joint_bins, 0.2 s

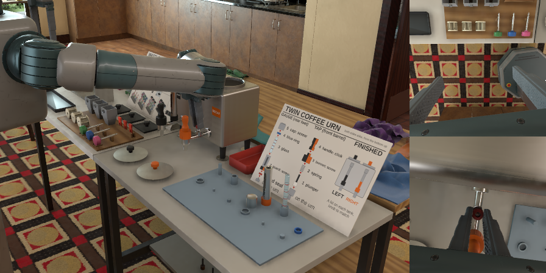R joints 79 30 -89 91 -108 82 -110, 685 -152 148, 16 -2 -99, -14 -99 0, 19. L joints 125 80 -98 119 -71 110 -138, 420 473 431, 0 0 -100, 0 -100 0, 128. Torso joints 754. Base. Camera -402 -1267 790, 65 64 -41, 71 -71 1

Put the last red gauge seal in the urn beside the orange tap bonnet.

126 128 127 127 126 126 128 0 128 128 128 128 128 128 128 255 128 128 128 128
